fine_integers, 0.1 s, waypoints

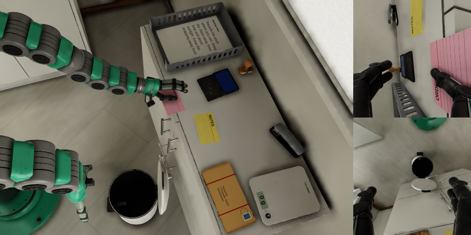R 647 -186 1004, 0 0 -100, -10 99 0, 126, tips 0 -75 146, 12 74 147, -12 74 147. L 930 228 870, 93 2 -38, -38 -1 -93, 69, tips 0 42 146, 12 -44 147, -12 -44 147. Camera 867 -362 1943, 5 41 -91, 100 0 5
64676,-18575,100375,-1640,31370,4,12610,0,-7488,14559,1151,7362,14675,-1151,7362,14675,92970,22800,87050,-14992,14675,-9876,6904,0,4214,14577,1151,-4400,14684,-1152,-4400,14684

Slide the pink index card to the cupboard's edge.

64683,-18567,100370,-1642,31370,3,12610,0,-7487,14560,1151,7360,14675,-1152,7360,14675,93247,22798,87383,-14998,14680,-9879,8448,0,5724,14535,1152,-4420,14686,-1152,-4420,14686
